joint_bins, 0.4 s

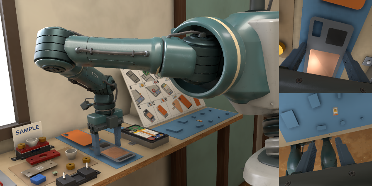R joints 101 54 -97 135 -84 87 -99, 315 -176 141, 0 0 -100, -1 -100 0, 40. L joints 102 50 -125 113 -93 63 -119, 406 228 18, 0 0 -100, -1 -100 0, 75. Torso joints 356. Base. Camera -340 779 415, 71 -67 -23, -69 -72 -4

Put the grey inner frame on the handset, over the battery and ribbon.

128 128 128 128 128 128 128 93 132 127 131 131 131 132 130 170 128 128 128 128
